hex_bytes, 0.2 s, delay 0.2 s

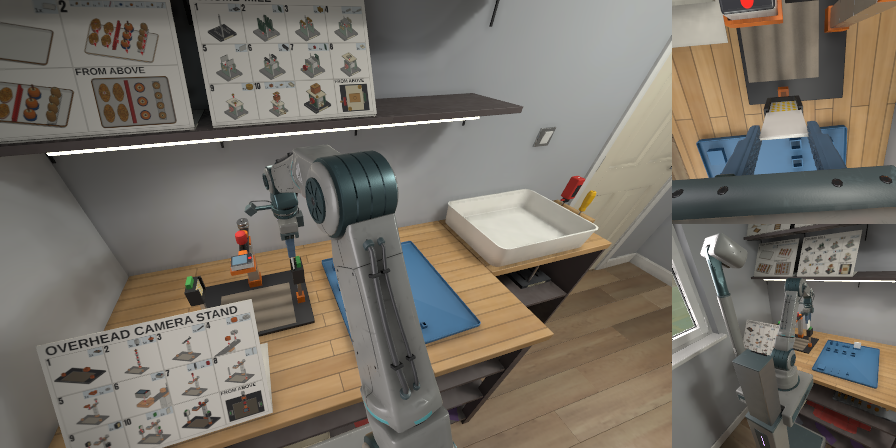R -135 511 584, 0 100 1, -28 -1 96, 49. Base. Camera 774, 0 59 81, 100 0 0

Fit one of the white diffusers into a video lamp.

801801844800800800A56800800800
